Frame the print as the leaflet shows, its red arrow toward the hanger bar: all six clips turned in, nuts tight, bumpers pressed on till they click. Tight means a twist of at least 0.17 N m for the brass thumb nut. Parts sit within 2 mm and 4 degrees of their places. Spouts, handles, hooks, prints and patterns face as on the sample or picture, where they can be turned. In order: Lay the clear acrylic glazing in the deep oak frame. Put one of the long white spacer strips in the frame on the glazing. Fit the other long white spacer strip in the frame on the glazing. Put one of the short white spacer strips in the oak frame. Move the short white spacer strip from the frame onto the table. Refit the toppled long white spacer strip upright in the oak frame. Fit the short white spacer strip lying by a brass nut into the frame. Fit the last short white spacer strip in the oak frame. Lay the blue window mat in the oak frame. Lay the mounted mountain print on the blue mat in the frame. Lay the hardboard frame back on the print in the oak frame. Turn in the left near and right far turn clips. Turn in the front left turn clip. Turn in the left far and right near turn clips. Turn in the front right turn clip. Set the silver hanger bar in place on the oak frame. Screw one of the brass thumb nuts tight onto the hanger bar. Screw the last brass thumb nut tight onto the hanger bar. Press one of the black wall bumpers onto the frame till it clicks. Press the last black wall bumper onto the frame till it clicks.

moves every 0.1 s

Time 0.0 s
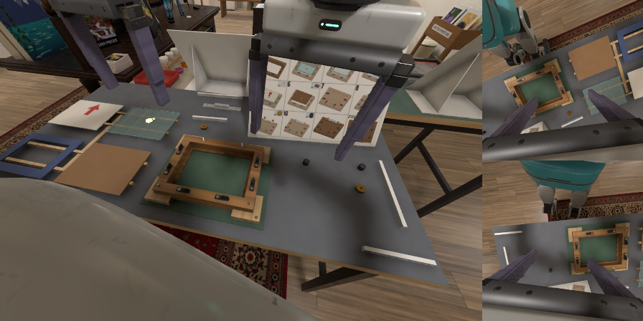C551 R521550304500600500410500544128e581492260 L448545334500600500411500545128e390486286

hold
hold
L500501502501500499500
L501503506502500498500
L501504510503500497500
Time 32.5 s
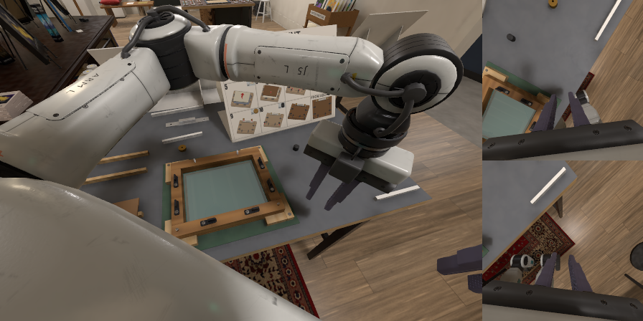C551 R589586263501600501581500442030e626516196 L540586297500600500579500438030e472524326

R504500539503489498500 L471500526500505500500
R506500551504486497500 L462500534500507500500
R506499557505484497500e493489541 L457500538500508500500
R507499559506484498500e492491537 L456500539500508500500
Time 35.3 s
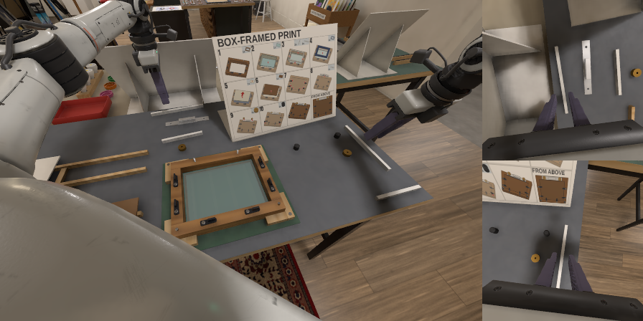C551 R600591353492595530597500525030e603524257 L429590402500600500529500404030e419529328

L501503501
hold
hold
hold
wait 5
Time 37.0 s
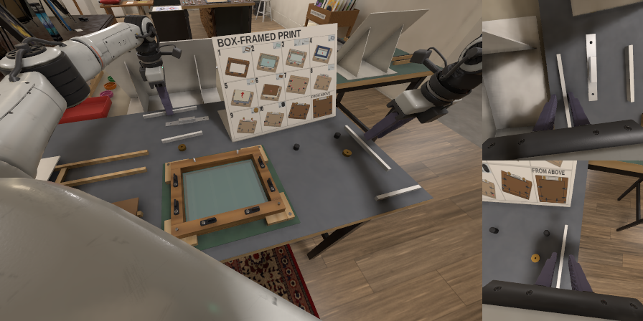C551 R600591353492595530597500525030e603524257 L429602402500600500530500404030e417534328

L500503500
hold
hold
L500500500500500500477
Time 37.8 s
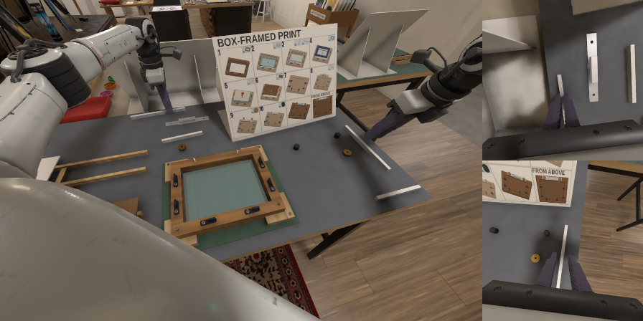C551 R600591353492595530597500525030e603524257 L429603402500600500530500404008e417535328

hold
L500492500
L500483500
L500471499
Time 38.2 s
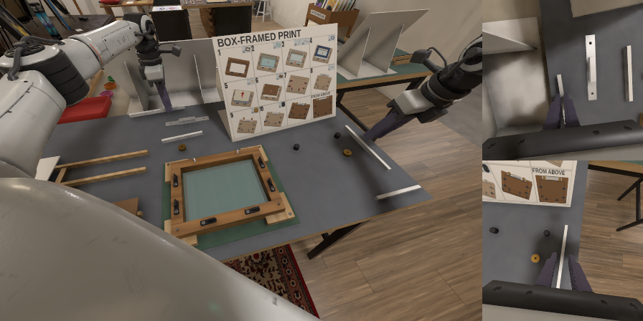C551 R600591353492595530597500525030e603524257 L429599402500600500530500404008e417533328

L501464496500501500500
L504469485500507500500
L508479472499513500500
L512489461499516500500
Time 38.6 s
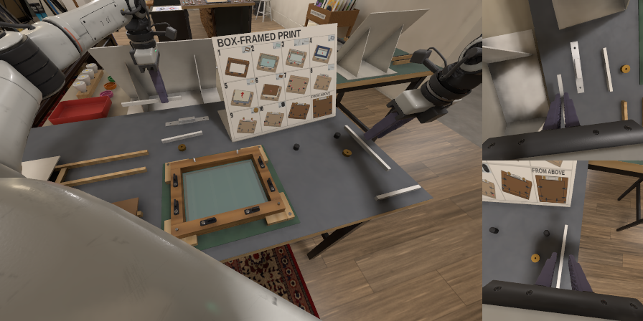C551 R600591353492595530597500525030e603524257 L431586395500600500520500402008e409528324

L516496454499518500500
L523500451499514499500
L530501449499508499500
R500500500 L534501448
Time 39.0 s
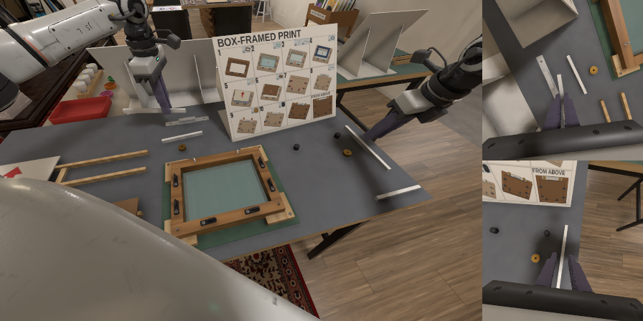C551 R600591353492595530597500525030e603524257 L441585375500600501500501400008e395530316

L536501448e491499493
L537501448e497496497
L537501448
L537501449
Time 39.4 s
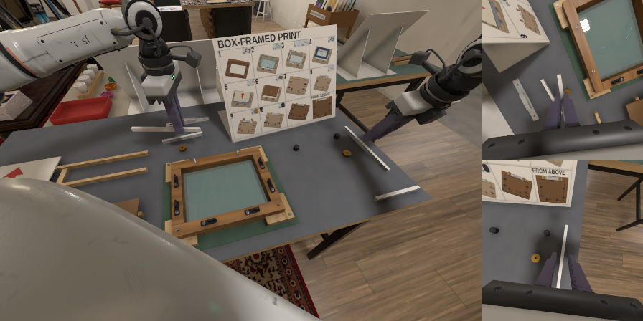C551 R600592353492595530597500525030e603524257 L456586352499600501499501400008e392530313

L537500449
L537501449
L536502451498500500500
L529504460
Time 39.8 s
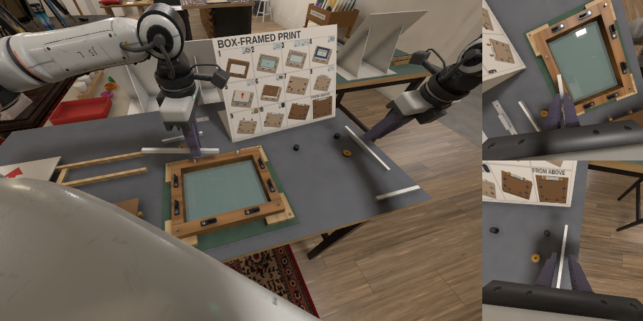C551 R600591353492595530597500525030e603524257 L471586330499600501499501400008e398529318

L520507472
L511509485
L504509495
L501506499
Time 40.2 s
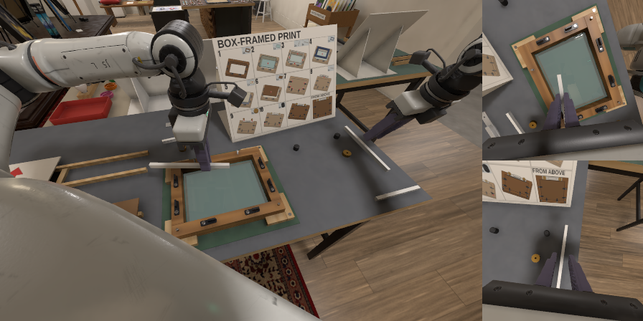C551 R600591353492595530597500525030e603524257 L477589322500600500499500400008e403530321

hold
hold
hold
hold
L505495500
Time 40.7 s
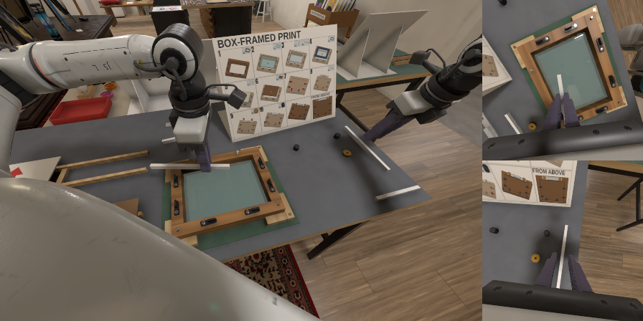C551 R600591353492595530597500525030e603524257 L477590322500600500499500400008e402531321

L512490500e510491506
L527490500
L539494500
L538501500
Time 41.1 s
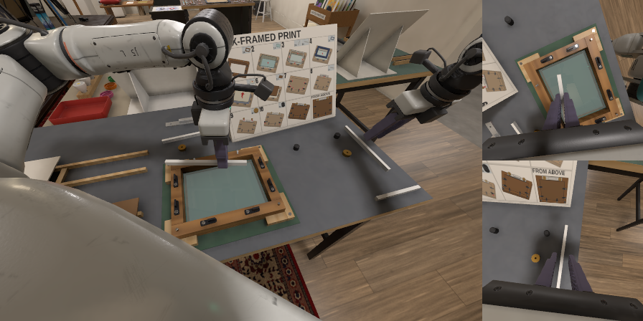C551 R600591353492595530597500525030e603524257 L490586322500600500499500400008e414527326

L528507500
L514509500
L504508500
hold
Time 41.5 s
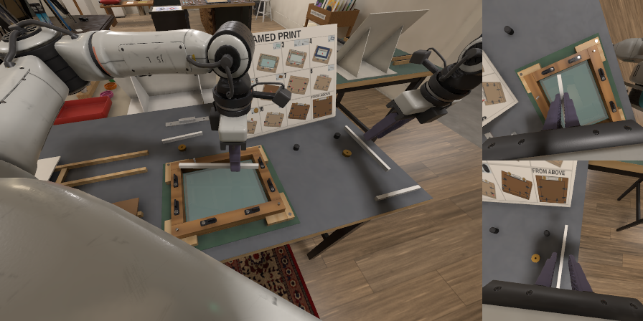C551 R600591353492595530597500525030e603524257 L496589322500600500499500400008e421528329

L499501500
hold
hold
hold
L500502501
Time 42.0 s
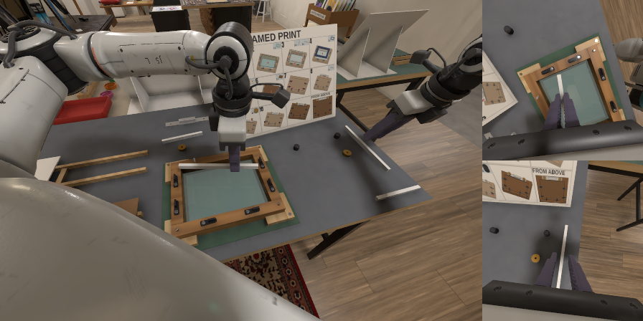C551 R600591353492595530597500525030e603524257 L496590322500600500499500400008e421528329

L500505501
L500510501
L500513500
L500514502500499500500
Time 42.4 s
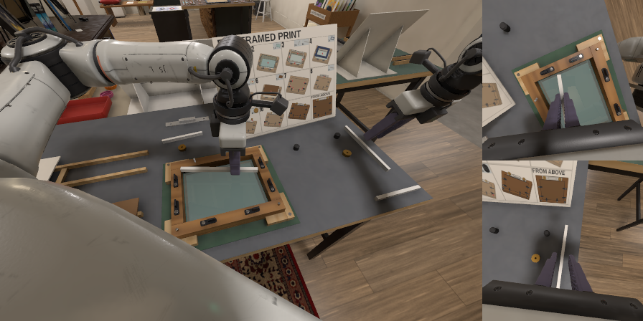C551 R600591353492595530597500525030e603524257 L496594322500600500499500400008e421530329

L499513505501496500500
L498510509500491500500
L497508513500487500500
L497506513500486500500
